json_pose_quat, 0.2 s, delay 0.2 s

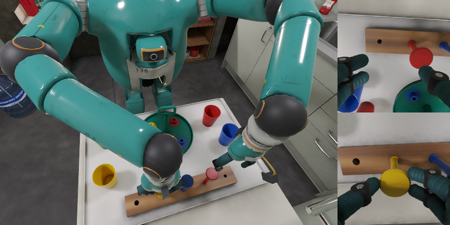R 580 -83 131, 0 -1 -100, 0 100 -1, 32, tips 0 -25 146, 12 24 147, -12 25 147. L 583 122 177, 0 0 -100, -1 -100 0, 59, tips 0 39 145, 12 -38 147, -12 -38 147. Base. Camera 683 -112 628, -57 20 -80, 28 96 4
{"right": {"position": [0.580, -0.083, 0.131], "rotation": [0.001, 0.002, 1.000, -0.003], "gripper": 0.032, "thumb": [0.000, -0.025, 0.146], "index": [0.012, 0.024, 0.147], "middle": [-0.012, 0.025, 0.147]}, "left": {"position": [0.583, 0.122, 0.177], "rotation": [0.000, -1.000, 0.003, 0.001], "gripper": 0.059, "thumb": [0.000, 0.039, 0.145], "index": [0.012, -0.038, 0.147], "middle": [-0.012, -0.038, 0.147]}, "base": [0.000, 0.000, 0.000]}

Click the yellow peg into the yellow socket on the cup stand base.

{"right": {"position": [0.580, -0.083, 0.136], "gripper": 0.014, "thumb": [0.000, -0.005, 0.137], "index": [0.012, 0.009, 0.142], "middle": [-0.012, 0.010, 0.142]}, "left": {"position": [0.583, 0.121, 0.177], "gripper": 0.060}}
